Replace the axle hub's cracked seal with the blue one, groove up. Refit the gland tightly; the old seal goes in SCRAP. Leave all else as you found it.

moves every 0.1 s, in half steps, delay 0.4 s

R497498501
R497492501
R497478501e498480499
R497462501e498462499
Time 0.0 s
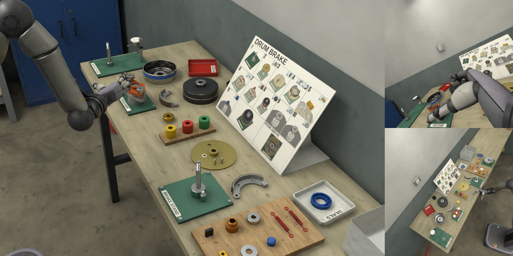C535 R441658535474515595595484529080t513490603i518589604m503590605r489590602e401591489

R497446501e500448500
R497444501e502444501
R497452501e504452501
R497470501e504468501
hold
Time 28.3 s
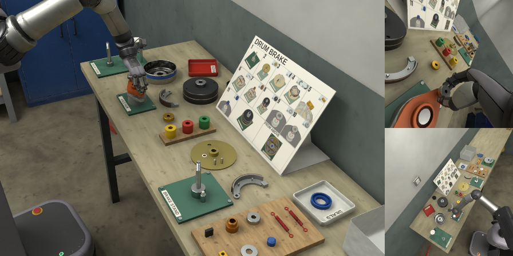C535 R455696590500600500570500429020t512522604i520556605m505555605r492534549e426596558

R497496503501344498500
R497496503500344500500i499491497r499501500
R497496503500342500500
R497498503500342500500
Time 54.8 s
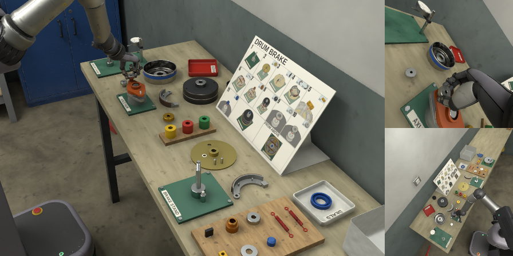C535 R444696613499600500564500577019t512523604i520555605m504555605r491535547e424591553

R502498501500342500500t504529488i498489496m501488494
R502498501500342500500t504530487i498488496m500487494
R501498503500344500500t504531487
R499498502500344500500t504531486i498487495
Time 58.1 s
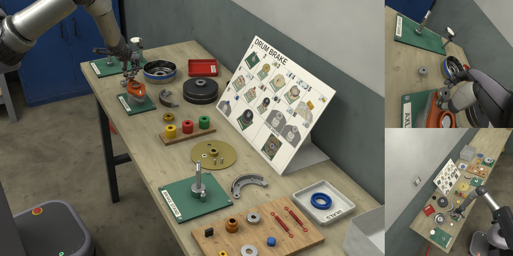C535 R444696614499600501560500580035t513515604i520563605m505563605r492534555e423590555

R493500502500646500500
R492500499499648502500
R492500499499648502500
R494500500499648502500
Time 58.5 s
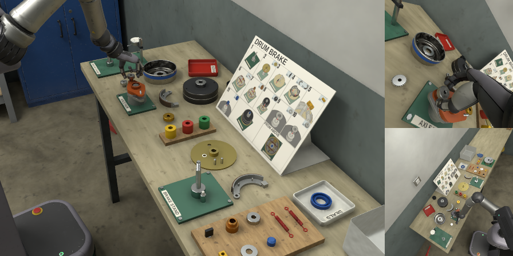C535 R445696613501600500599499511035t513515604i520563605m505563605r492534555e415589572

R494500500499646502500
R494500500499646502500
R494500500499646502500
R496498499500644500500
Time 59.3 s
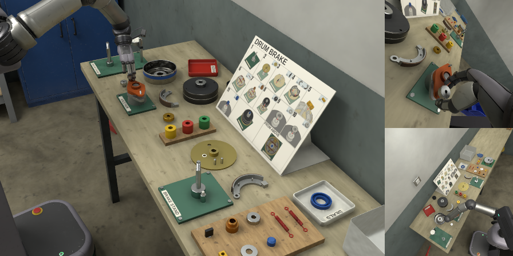C535 R444696613500600500494500400035t513515604i520563605m505563605r492534555e420610582

hold
hold
hold
hold
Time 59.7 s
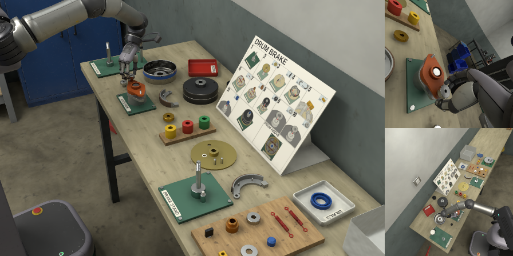C535 R444696613500600500450500413035t513515604i520563605m505563605r492534555e424616579

R498500499500498500500t500505500i500495500m500495500
R498500499500496500500
R497500501500492500500i500495500m500495500
R497498501500488500500t500504500i500495500m500495500
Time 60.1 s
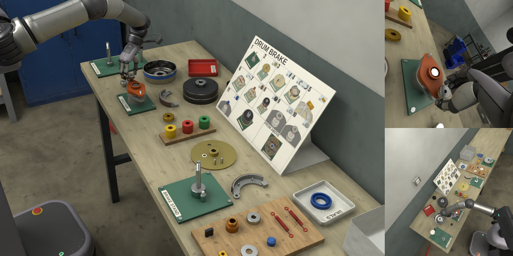C535 R444696613500600500447500415035t513515604i520563605m505563605r492534555e424616579

R497498501500480500500i500495500m500495500
R497498501500470500500t500501500i500501500m501500500
R497498501500448500500t500506499i500497499m500498499r500500499
R497498501500426500500t500513497i499493498m500495498r500500498
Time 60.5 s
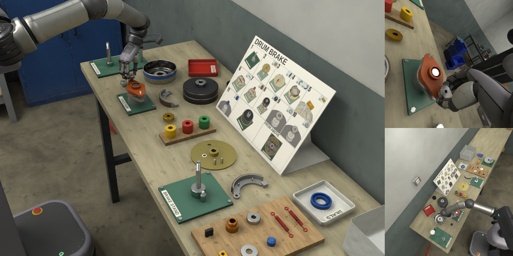C535 R444696613500600500451500413024t513521604i520557606m505557605r492534555e424616579

R498498499500396500500t501514496i499491498m499493497r500500497
R498498499501370498500t500510497i499493498m500494498e477438501
R498498499501352498500t500511497i499492498m500493498r500500498
R498498499500344500500t500512497r500500498
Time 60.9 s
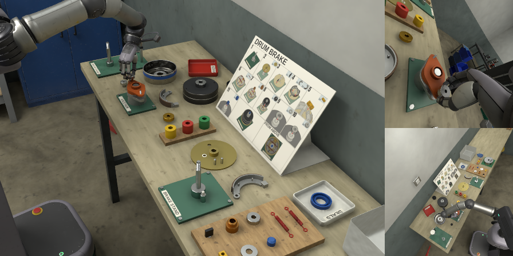C535 R444696613500600500473500404021t513523604i520557605m505557605r492534554e422614580

R500498500500344500500t501514496i499491498m500492497r500500498
R500498500498342499500t501517495m500492497r500500498e483428461
R499498502498342499500i499491498m500491497r500500498
R499496502498342499500t502518494m500492497r500501498
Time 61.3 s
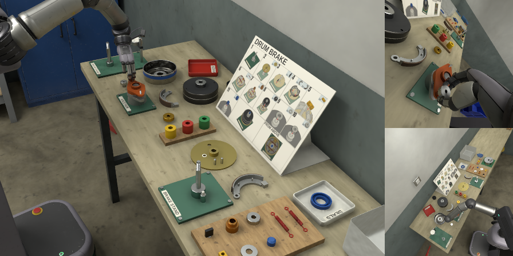C535 R444696613501600500546500411020t513522604i520556605m505556605r492534552e419603579

R499498502500344500500r500501498
R499498502500344500500
R497498501500344500500e543490396
R497498501500342500500r500501499
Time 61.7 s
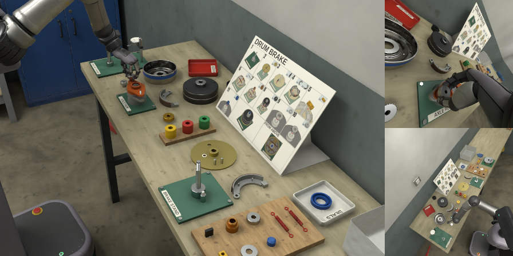C535 R444696613501600500598499479020t513522604i520555605m505555605r492534549e417593572

R497498501500342500500
R497498501500342500500
R497498501501342498500
R497498501501342498500e542568442
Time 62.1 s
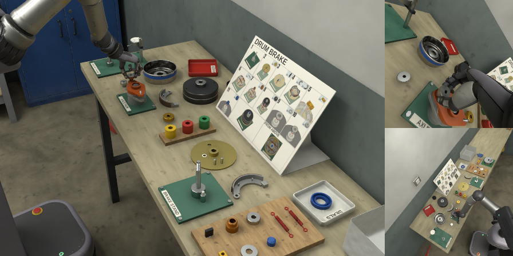C535 R444696613500600500579500561020t513522604i520554605m505555605r492535548e422590558

R498498499501342498500
R500498500501342498500
R500498500500342500500
R500498500500342500500
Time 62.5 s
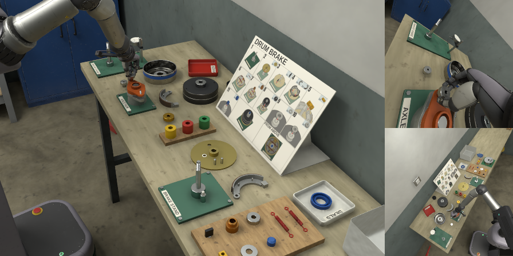C535 R444696613500600500493500600020t513521604i520554605m505554605r492536547e430598543

R497498501498344499500
R497498501500348500500
R497498501499364502500
R497498501499390502500
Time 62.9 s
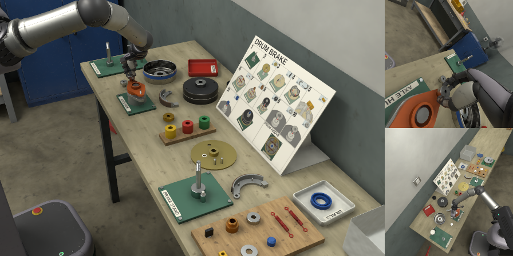C535 R444696613501600500425500566020t514522604i520555606m505555605r492536547e434609547

R497498501497428501500
hold
hold
Rt500517495i498490497r500501500
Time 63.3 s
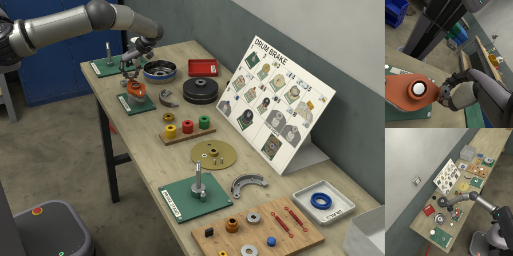C535 R444696613500600501400500495020t514523604i520555606m505555605r492536547e433618562

hold
hold
R498498499501508498500t500509498i499495499m500496499
R498498499501518498500t500500499i501500500m500499500r500499500
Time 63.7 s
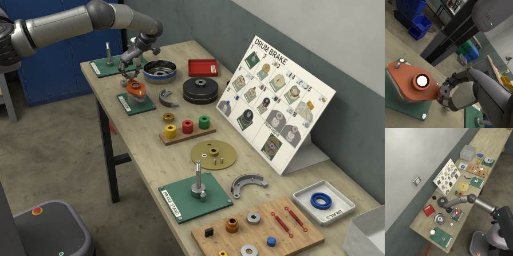C535 R444696613500600500402500479020t514522604i520555606m505555605r492536547e432619566

R498498499502542501500t500499500i500502500m500501500
R498498499502566501500t500498500i500503500m500503500
R498498499500598500500t500497500i500504500m500504500
R498498499500622500500t500494500i500507500m500506500r500500502
R497498501500638500500t500496500i500505500r500499504
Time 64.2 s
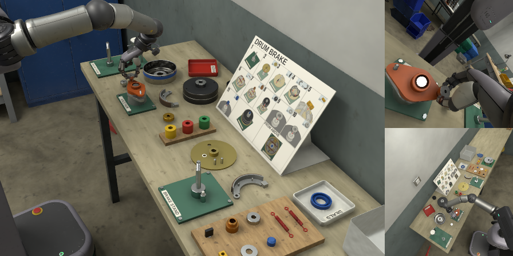C535 R444696613500600500401500487023t514520604i521557606m505556605r492536547e432618564

R496496501502644501500r500498505
R496496501502646501500r500499505e488434422
R497496501502648501500t499500501i499500500r500500504
R497498501500648500500r500500503
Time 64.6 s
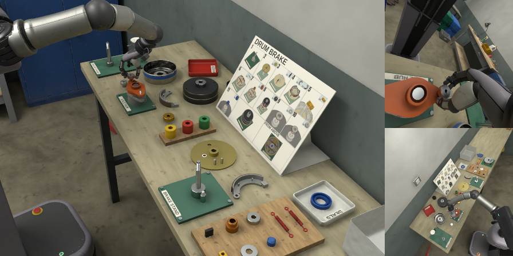C535 R444696613501600500411501545034t513516604i521563606m505562605r492535549e435613552

R499498502500648500500t499500500
R500498500500648500500
R501498498501648498500
R501498498501648498500e450448589
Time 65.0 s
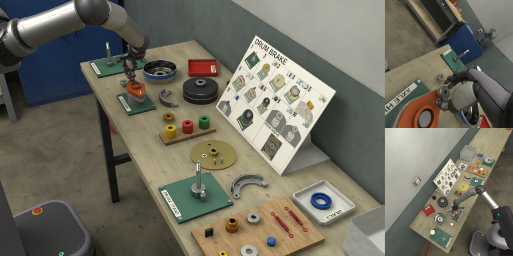C535 R444696613500600500472500596035t513515605i520564606m505563605r492534555e432602542

R501498498499648497500
R501498496499648497500e439474617
R501498498499648497500
R500500500499648497500
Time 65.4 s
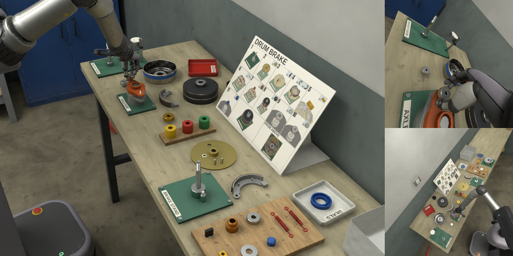C535 R443696613499600500551500586035t512515604i520564606m505563605r492534555e425591550

R497500501500648500500e468526584
R496500501500648500500
R492500499499648502500
R492502499499646502500
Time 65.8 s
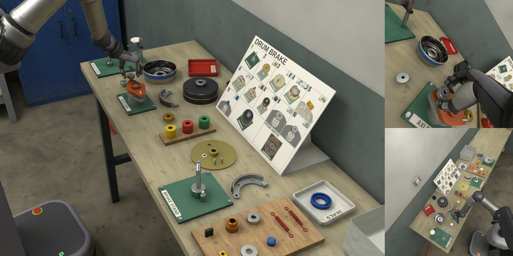C535 R444696613500600500598500521035t512515604i520564606m505563605r492534555e416588568

R492500499499646502500
R494500500499646502500
R494500500501648503500
R496500499501648503500
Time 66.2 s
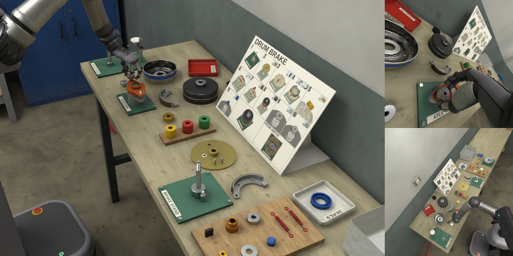C535 R444696613501600501582500443035t512515604i520564606m505563605r492534555e415595578

R496500499499644502500
R498498499499628502500
R497498501500606500500
R498498499500568500500
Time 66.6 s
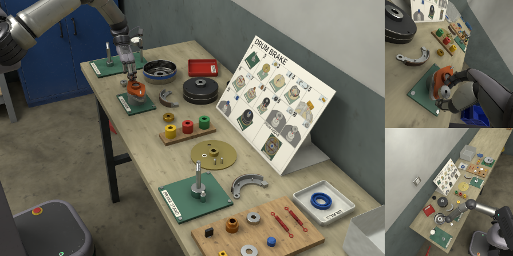C535 R444696613500600501514501401035t512515604i520564606m505563605r492534555e419607581

R498498499500536500500
hold
hold
hold
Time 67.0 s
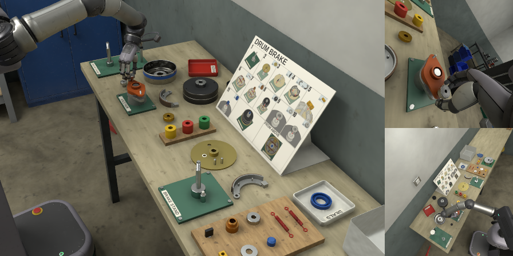C535 R444696613500600500452500412035t512515604i520564606m505563605r492534555e423615580

R497498501501498498500t500504500i500494499m500496500
R497498501501494498500t500505500m500495500
R497498501501492498500i500494500m500495500
R498498499500488500500t500504500i500496500m500495500
R498498499500480500500t500504500i500501500m500495500
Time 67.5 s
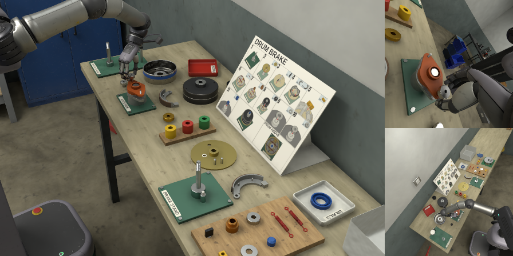C535 R444696613500600500447500415033t512516604i520562606m505562605r492534555e424615579

R498500499500470500500t500504500m501500500
R497500501500448500500t500503499i500497499m500498499
R498500499498426499500t501509498i500493499m500495498r500500498
R498498499498394499500m500494498
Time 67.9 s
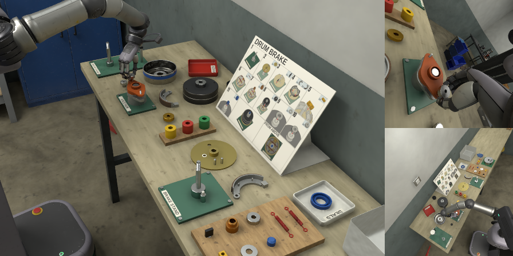C535 R444696613500600500451500413024t513521604i520558606m505557606r492534555e423615579

R498498499499370497500t500510498i499494499m500493498r500500497
R500496500500352500500t500512497
R500496500500346500500i499494499r500500498
R499498502500344500500t501514496i499493498m500493497r500500498
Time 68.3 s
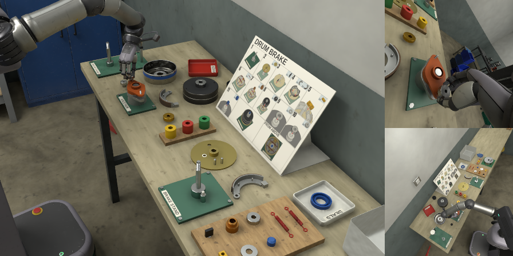C535 R444696613500600500479500402021t513522604i520557605m505556605r492534554e421611581

R499498502498342499500t501516495m500492497r500500498
R499498502498342499500t502517495i499492498r500500498
R499496502498342499500i499493498m500492497r500501498
R499496502500344500500r500501498
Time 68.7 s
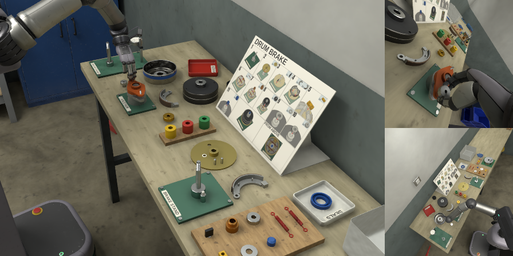C535 R444696613500600500556500417021t513522604i520556605m505556605r492534551e418600578

R497498501500344500500
R497498501500342500500
R497498501500342500500t501518494r500501499
R497498501500342500500
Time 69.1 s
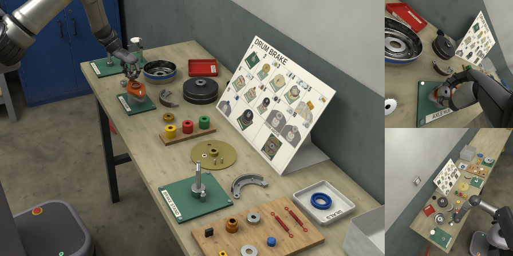C535 R444696613500600500599500490020t513522604i520555605m505555605r492534549e417591569

R497498501500342500500
R497498501501342498500
R497498501501342498500e545568441
R500498500501342498500
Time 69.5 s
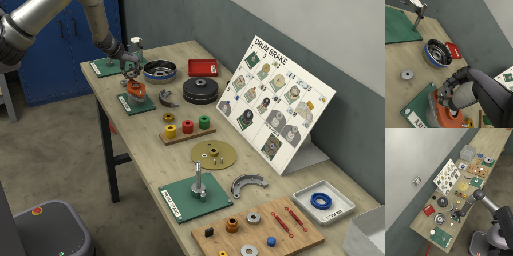C535 R444696613500600500572500570020t512522604i520555605m505555605r492535548e424590553

R500498500500342500500
R500496500500344500500
R499498502500344500500
R497498501500344500500
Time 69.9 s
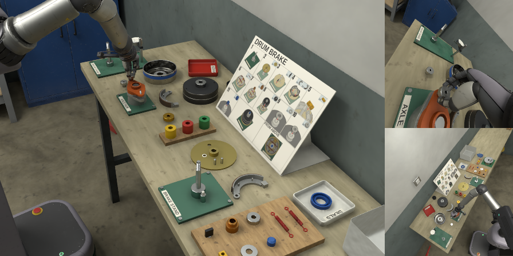C535 R444696613500600500492500600020t512522604i520555605m505555605r492536547e431600542

R497498501500346500500
R497496501499364502500
R497496501499390502500
R497496501497430501500
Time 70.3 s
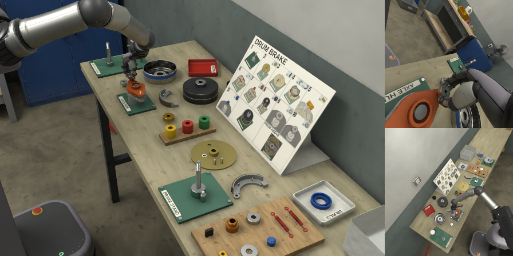C535 R444696613501600500419501558020t513522604i520556605m505555605r492536547e435611551

R496498501498464499500
hold
R496498501500496500500
hold
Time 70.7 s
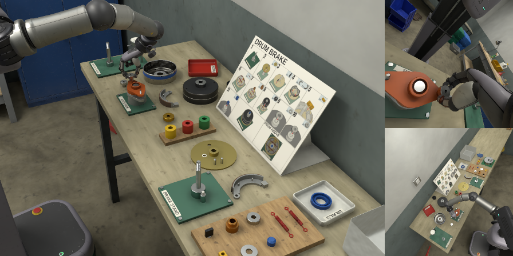C535 R444696613500600500401500489020t513523604i520556605m505555605r492536547e432618564

hold
hold
hold
hold
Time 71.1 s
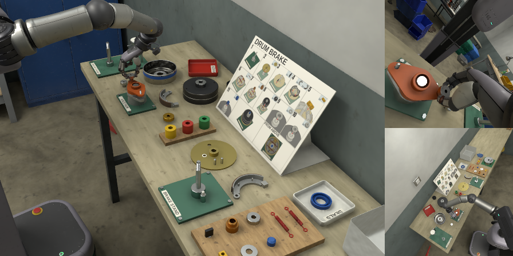C535 R444696613500600500402500479020t513523604i520556605m505555605r492536547e432618566

R496496501
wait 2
R494496500501508498500t500508498i500496499m500496499
R494496500501518498500t499500500i500499500m500499500
R496496501500542500500t500499500i500502500m500502500
R497496501500566500500t500498500i500503500m500503500
R498498499500596500500t500498500i500505500m500504500
R498498499500622500500t500496500i500505500m500506500r500499502
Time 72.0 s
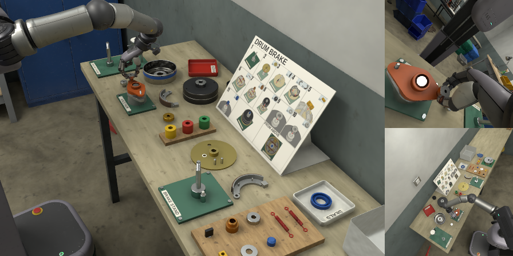C535 R444696613500600500402500482022t513521604i520556605m505555605r492536547e432618565

R498498499500638500500t500496500m500505500r500499504
R496498499502646501500t500498500r500499504e498440409
R496498501502648501500i500501500r500499505
R497498501502648501500r500499504
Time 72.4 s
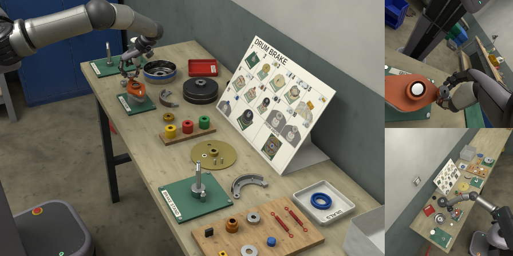C535 R444696613500600500404501527030t513518604i520561605m505560605r492535548e434614556

R497496501500648500500
R499496502500648500500r500500502
R500498500501648498500
R501498498501648498500e456440563
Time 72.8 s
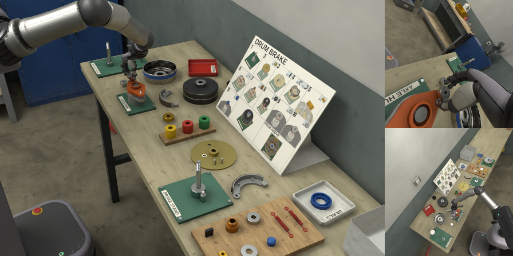C535 R443696613500600500462500593034t513516604i520563605m505563605r492534554e433604543

R501498496501648498500
R501498496499648497500
R501498496499648497500e438472619
R500498500499648497500
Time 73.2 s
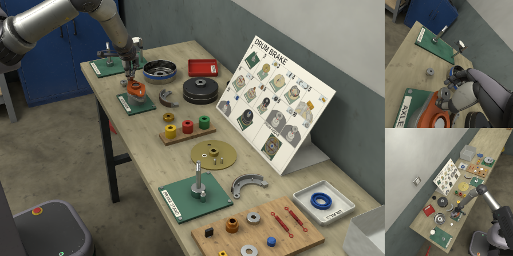C535 R443696614499600500533500595034t513516604i520563605m505563605r492534555e427593547

R499500502499648497500
R497500501500646500500
R494500500500646500500
R492500499499646502500
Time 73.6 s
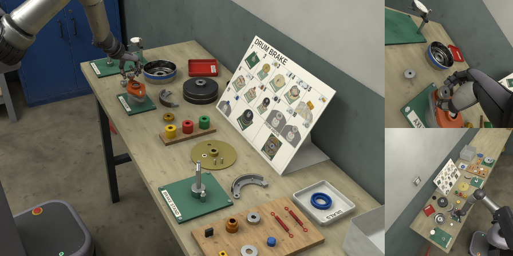C535 R444695613500600501591500540034t513516604i520563605m505563605r492534555e418588564

R492500499499648502500
R494502500499648502500
R494500500499648502500
R494500500501648503500
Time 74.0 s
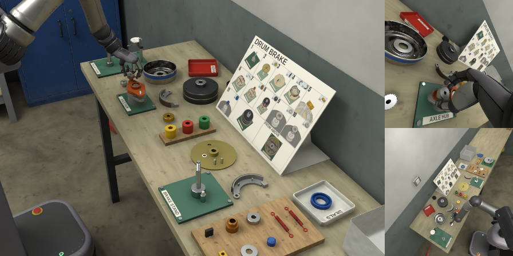C535 R444695613501600501592499461034t513516604i520563605m505563605r492534555e414592576

R496500501502646501500
R496500499500644500500
R498498499500628500500
R498498499499606502500e532548479
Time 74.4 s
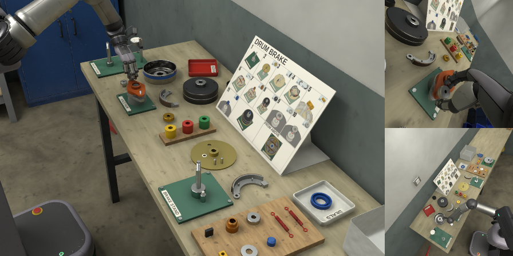C535 R444696613500600500524500403034t513516604i520563605m505563605r492534555e417603581

R498498499499568502500
hold
R498498499500512500500
hold
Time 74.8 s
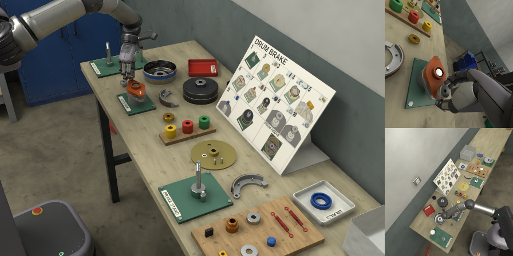C535 R443696613500600500456500410034t513516604i520563605m505563605r492534555e422613580

hold
hold
hold
hold
